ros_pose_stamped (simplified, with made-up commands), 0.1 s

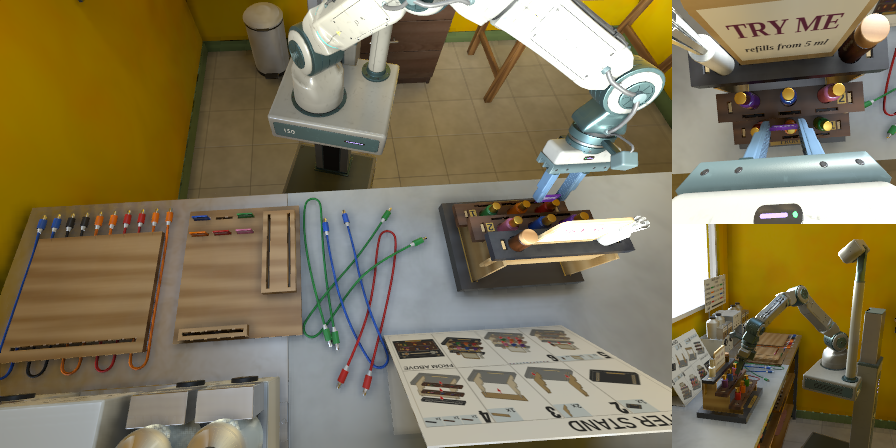R 346 573 194, 33 10 -94, 28 -96 0, 39. Base. Camera 740 193 740, -39 -8 -92, -21 98 1
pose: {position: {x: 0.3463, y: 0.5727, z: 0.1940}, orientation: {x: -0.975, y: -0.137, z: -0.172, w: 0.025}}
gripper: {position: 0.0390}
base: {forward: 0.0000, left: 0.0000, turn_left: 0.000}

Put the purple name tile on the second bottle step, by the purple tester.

pose: {position: {x: 0.3460, y: 0.6181, z: 0.1897}, orientation: {x: -0.975, y: -0.138, z: -0.173, w: 0.027}}
gripper: {position: 0.0290}
